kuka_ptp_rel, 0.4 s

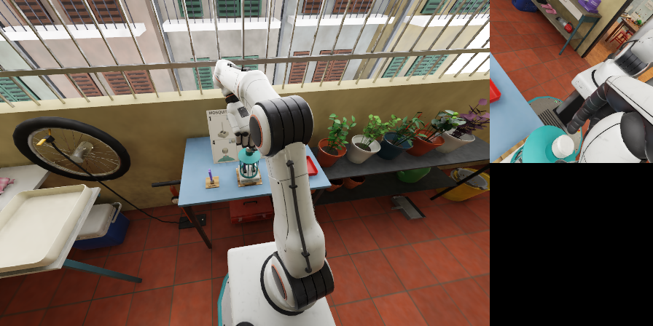R joints -11 30 73 -69 149 107, 557 44 1116, 1 -1 -100, -92 -38 0, 27, tips 21 33 177, 22 100 178, 9 61 106, -14 57 94, -31 56 85. Torso joints 551. Base. Head -9 49. Camera 20 146 1615, 65 -10 -75, -15 -99 0

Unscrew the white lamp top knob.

PTP_REL {A1 7.32, A2 1.08, A3 -1.21, A4 20.49, A5 -3.51, A6 31.98}
GRIP(26.9)
